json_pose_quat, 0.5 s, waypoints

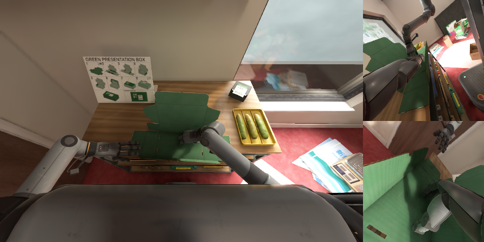R 389 -42 819, 18 1 -98, 4 100 2, 74, tips 17 1 123, 28 93 124, 6 90 124, -13 40 65. L 292 297 867, 5 -24 -97, -17 95 -25, 28, tips 58 -103 74, 33 -143 97, 6 -153 101, -22 -144 97. Base. Head 0 58. Camera 116 1 1491, 53 0 -85, 0 -100 0
{"right": {"position": [0.389, -0.042, 0.819], "rotation": [0.092, 0.022, 0.995, 0.009], "gripper": 0.074, "thumb": [0.017, 0.001, 0.123], "index": [0.028, 0.093, 0.124], "middle": [0.006, 0.090, 0.124], "ring": [-0.013, 0.040, 0.065]}, "left": {"position": [0.292, 0.297, 0.867], "rotation": [0.016, -0.089, 0.988, -0.123], "gripper": 0.028, "thumb": [0.058, -0.103, 0.074], "index": [0.033, -0.143, 0.097], "middle": [0.006, -0.153, 0.101], "ring": [-0.022, -0.144, 0.097]}, "base": [0.000, 0.000, 0.000], "head": [0.000, 1.014]}

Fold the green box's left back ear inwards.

{"right": {"position": [0.388, -0.045, 0.806], "rotation": [0.088, -0.002, 0.996, 0.010], "gripper": 0.070, "thumb": [0.017, 0.004, 0.124], "index": [0.028, 0.090, 0.125], "ring": [-0.013, 0.041, 0.065]}, "left": {"position": [0.294, 0.296, 0.866], "rotation": [0.015, -0.089, 0.988, -0.123], "index": [0.033, -0.142, 0.097]}, "head": [0.002, 1.013]}
